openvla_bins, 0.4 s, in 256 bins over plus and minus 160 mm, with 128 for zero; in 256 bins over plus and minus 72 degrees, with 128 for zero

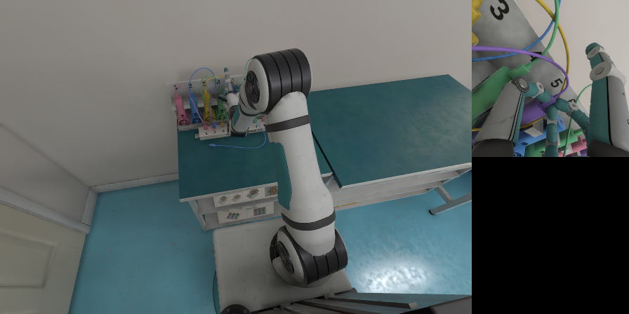R -9 -320 906, -6 -83 56, 100 -8 0, 10, tips 0 -12 132, 89 -29 145, 9 11 133, -5 12 132, -89 -30 145. Base. Head -10 56. Camera 756, 0 -56 -83

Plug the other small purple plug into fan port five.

129 130 131 128 128 128 0 128 128 128 128 128 128 128 128 128 128 128 128 128 128 128 128 128 128 128 128
